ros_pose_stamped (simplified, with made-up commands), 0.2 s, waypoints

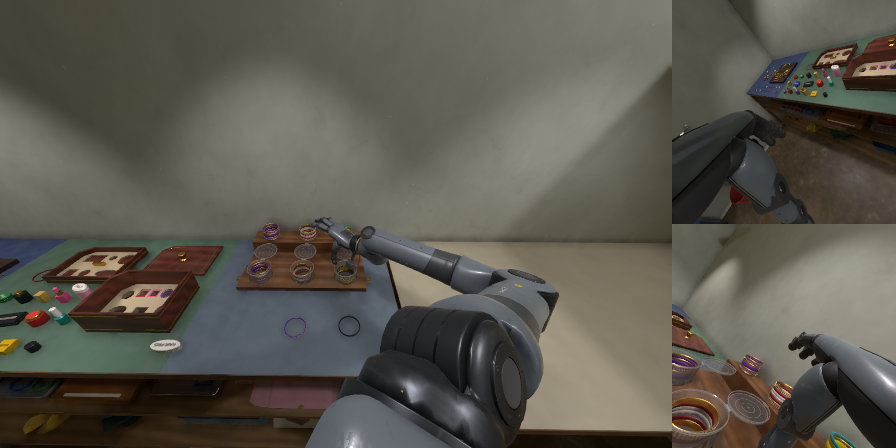R 460 -617 134, 70 -4 -72, 69 -24 68, 96, tips 17 -32 110, 31 125 111, 6 126 112, -20 125 109. L 536 274 383, 0 0 -100, -100 0 0, 96, tips 17 13 122, 29 -106 123, 6 -107 125, -18 -107 121. Base. Head -60 33. Camera 94 -77 643, 42 -73 -55, -87 -50 0
right_pose: {position: {x: 0.4600, y: -0.6165, z: 0.1338}, orientation: {x: 0.733, y: 0.567, z: 0.283, w: 0.247}}
right_gripper: {position: 0.0960}
right_thumb: {thumb_x: 0.0173, thumb_y: -0.0322, thumb_z: 0.1099}
right_index: {index_x: 0.0312, index_y: 0.1248, index_z: 0.1109}
right_middle: {middle_x: 0.0056, middle_y: 0.1257, middle_z: 0.1125}
right_ring: {ring_x: -0.0199, ring_y: 0.1253, ring_z: 0.1086}
left_pose: {position: {x: 0.5364, y: 0.2736, z: 0.3827}, orientation: {x: -0.707, y: 0.707, z: 0.000, w: 0.000}}
left_gripper: {position: 0.0960}
left_thumb: {thumb_x: 0.0169, thumb_y: 0.0127, thumb_z: 0.1220}
left_index: {index_x: 0.0291, index_y: -0.1060, index_z: 0.1235}
left_middle: {middle_x: 0.0056, middle_y: -0.1069, middle_z: 0.1246}
left_ring: {ring_x: -0.0180, ring_y: -0.1070, ring_z: 0.1210}
base: {forward: 0.0000, left: 0.0000, turn_left: 0.000}
head: {pan: -1.048, tilt: 0.578}

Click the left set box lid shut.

right_pose: {position: {x: 0.5026, y: -0.5924, z: 0.1328}, orientation: {x: 0.739, y: 0.556, z: 0.283, w: 0.256}}
right_thumb: {thumb_x: 0.0169, thumb_y: -0.0316, thumb_z: 0.1095}
right_index: {index_x: 0.0312, index_y: 0.1250, index_z: 0.1113}
right_middle: {middle_x: 0.0056, middle_y: 0.1256, middle_z: 0.1125}
right_ring: {ring_x: -0.0195, ring_y: 0.1260, ring_z: 0.1089}
left_pose: {position: {x: 0.5368, y: 0.2735, z: 0.3825}, orientation: {x: -0.707, y: 0.707, z: 0.000, w: 0.000}}
